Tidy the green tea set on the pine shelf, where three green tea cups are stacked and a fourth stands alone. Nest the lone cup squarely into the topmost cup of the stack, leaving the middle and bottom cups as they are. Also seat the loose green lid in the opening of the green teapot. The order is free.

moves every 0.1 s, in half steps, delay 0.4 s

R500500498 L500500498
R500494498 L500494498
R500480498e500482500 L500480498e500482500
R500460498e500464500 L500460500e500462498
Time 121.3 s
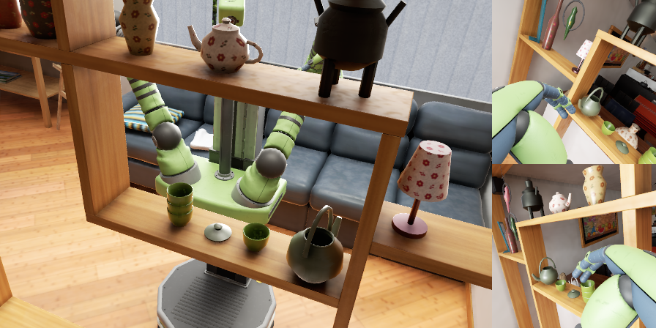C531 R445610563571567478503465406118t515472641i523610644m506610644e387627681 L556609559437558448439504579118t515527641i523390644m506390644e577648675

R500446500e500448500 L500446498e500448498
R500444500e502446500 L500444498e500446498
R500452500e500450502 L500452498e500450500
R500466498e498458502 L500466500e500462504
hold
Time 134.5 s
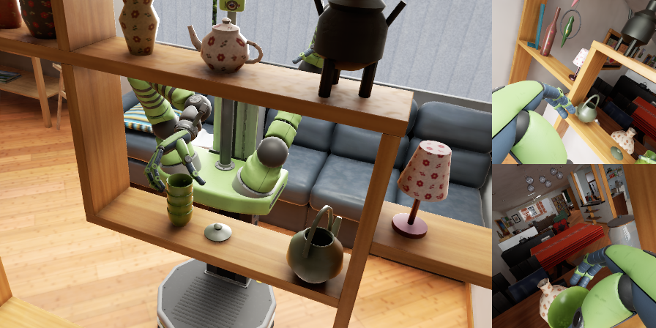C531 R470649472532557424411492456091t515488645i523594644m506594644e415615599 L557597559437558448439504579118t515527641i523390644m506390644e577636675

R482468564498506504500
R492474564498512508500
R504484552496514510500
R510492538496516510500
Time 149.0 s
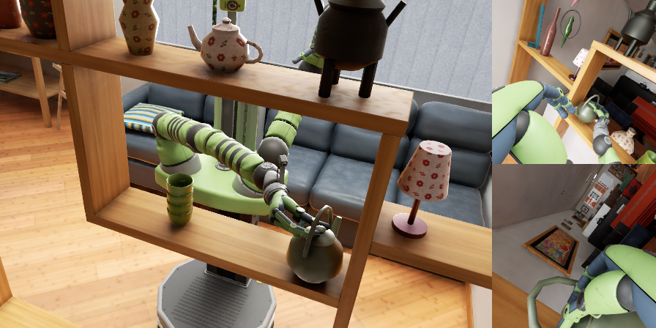C531 R551649433576502435435495424010t517523647i515560644m506535572e474667567 L557597558437558448439504579118t515527641i523390644m506390644e577636675

Rt498495500i500504500m500498505
Rt498498500m500499505
R496498504m500500503
R488496510m500500503
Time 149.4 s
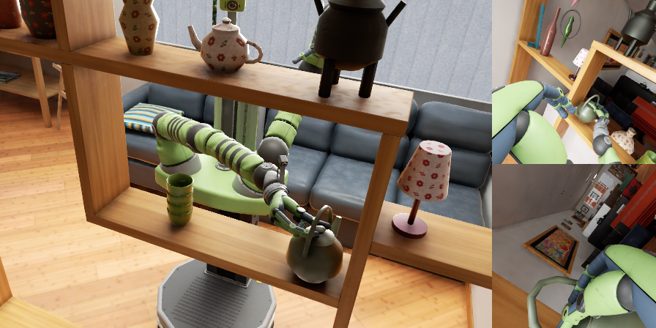C531 R551649433576502435435495424015t517519647i515564644m507535573e474667567 L557597558437558448439504579118t515527641i523390644m506390644e577636675

R478494518
R470490524m500500503
R466490526
R466490526m501500503
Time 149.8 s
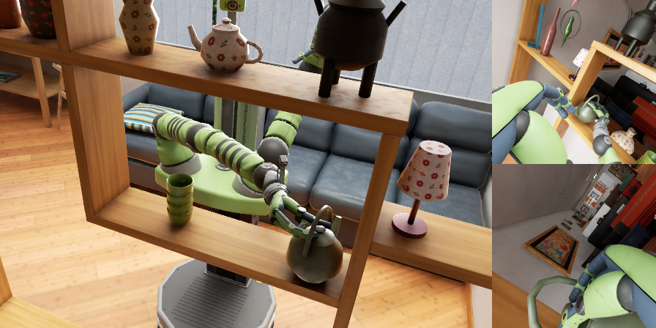C531 R551649433576502435435495424019t516516647i515566644m506533577e474667567 L557597558437558448439504579118t515527641i523390644m506390644e577636675

R466490528
R462488530
R458484538
R460482548504500502500t498500499m500501503
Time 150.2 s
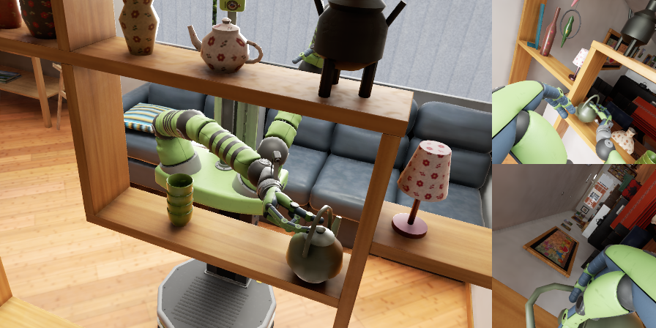C531 R546648437576502435435495424019t516516647i515566644m506533578e466656568 L557597558437558448439504579118t515527641i523390644m506390644e577636675

R464480560508504504500
R480480582514508510500
R494482604520514516500m500500503
R504484622524516520500
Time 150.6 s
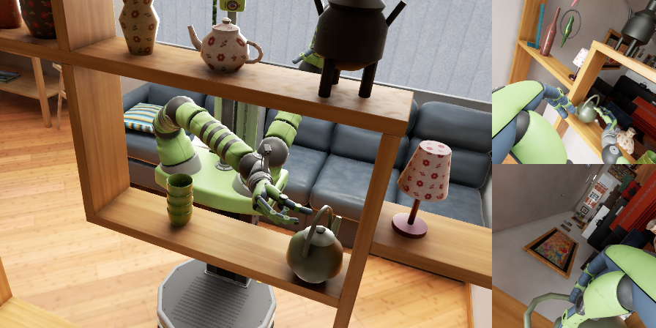C531 R540646442576502435435495424019t517516647i515566644m507533578e457645571 L557597558437558448439504579118t515527641i523390644m506390644e577636675

R504484626526518520500
R504486622526518520500t499498499
R504486614526518520500
R506490594522514516500
